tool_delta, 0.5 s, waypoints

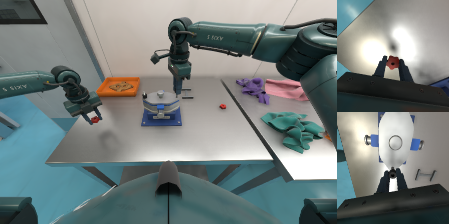R 38 272 411, 0 100 0, -33 0 95, 18. L -334 385 340, 0 100 0, 73 0 69, 31. Base. Head 0 45. Camera 436, 0 70 71, 100 0 0

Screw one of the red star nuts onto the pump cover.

R500500511500500499482 L500500501500500500469
